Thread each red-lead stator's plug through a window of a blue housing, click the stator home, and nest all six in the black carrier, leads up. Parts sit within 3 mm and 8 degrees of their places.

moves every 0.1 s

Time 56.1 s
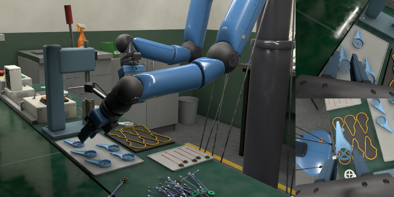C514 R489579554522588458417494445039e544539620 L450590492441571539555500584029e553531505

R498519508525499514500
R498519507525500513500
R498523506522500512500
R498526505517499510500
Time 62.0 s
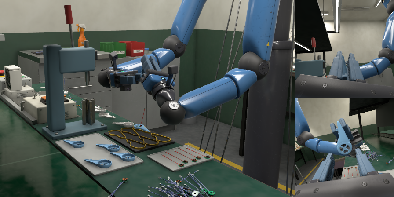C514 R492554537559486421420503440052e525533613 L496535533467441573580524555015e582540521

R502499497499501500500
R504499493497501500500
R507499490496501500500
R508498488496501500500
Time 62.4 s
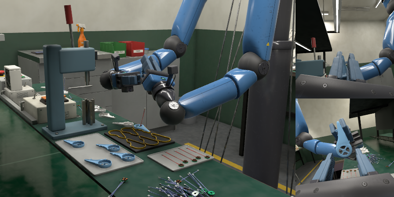C514 R494553533558483421419500441052e526533612 L496535533467441573580524555015e582540521

R507498490
R504498494499500500500
R502499498
hold
R500500500500500500460
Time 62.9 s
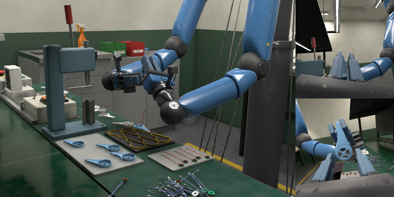C514 R495553531558482421419499441052e527533612 L496535533467441573580524555015e582540521

R500500500500500500460
R500500500500500500460
hold
R500499500500500500460
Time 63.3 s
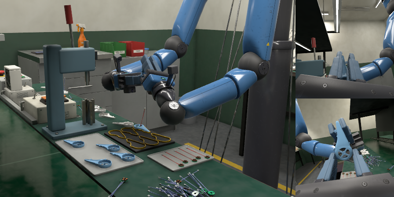C514 R495553531558482421419499441039e527533611 L496535533467441573580524555015e582540521

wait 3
L501500500500500500514
hold
R500500500
hold
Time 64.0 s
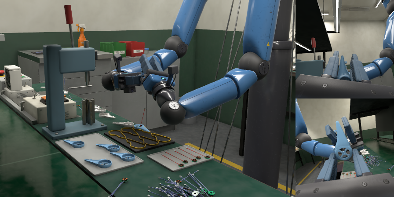C514 R495553531558482421419499441039e527533611 L496535533467441573580524555029e582540521

hold
hold
L501499498
L503499495
L506503491498500499490
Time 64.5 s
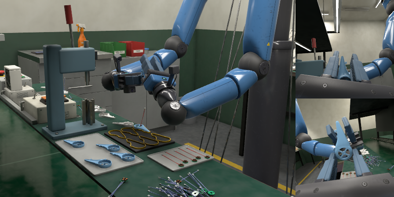C514 R495553531558482421419499441039e527533611 L497535531467441574580524555029e583540521

L509510486494499497500
L510522483488498494500
L509537481482498491500
R498501501499502502500 L508546479478497488500
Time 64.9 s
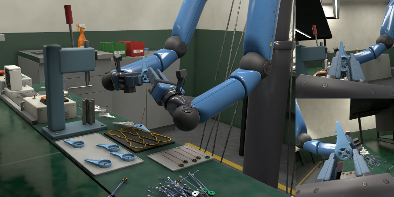C514 R495553531558482421419499441039e527533611 L501548523459462583581527552019e583540520

R494504504497505505500 L508550477477496486500
R486508509494511509500 L510550474476496484500
R478512513491517513500 L512549471476496483500
R473515516490521516500 L514546468477495481500
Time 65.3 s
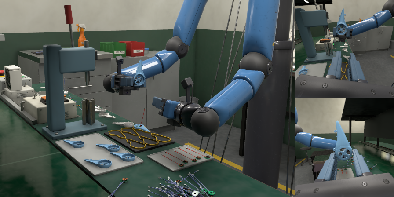C514 R488557536544481412411480460039e528534614 L506570511449504586584524548019e583540519

R471515518489522518500 L517543466478494480500
R475513515490519516500 L520540464479494479500
R483509510493513511500 L523537461480493478500
R491504506497508506500 L525532460482492478500
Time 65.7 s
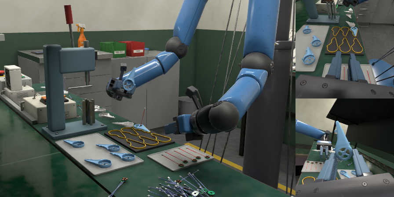C514 R478562541526477406411458486039e528535618 L516587494449546573585512552019e584540518

R496501502 L527527462483492478500
R500500500 L524520468486494481500
L518512478490496486500
L510506488494497492500
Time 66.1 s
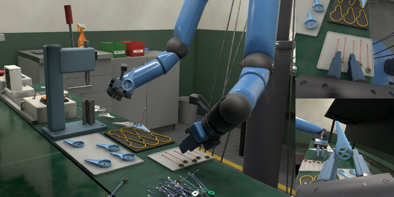C514 R478563542524477406411457488039e529535618 L525595481458570558582501558019e584540518

L503502496
hold
hold
hold
L499503502
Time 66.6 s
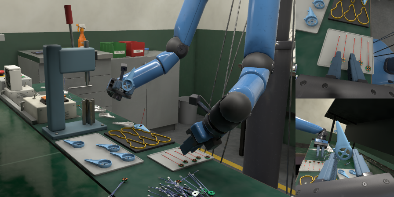C514 R478563542524477406411457488039e529535618 L525596481458571557581500558019e584540518

L498506503
L497509504
L496511505
L497511504
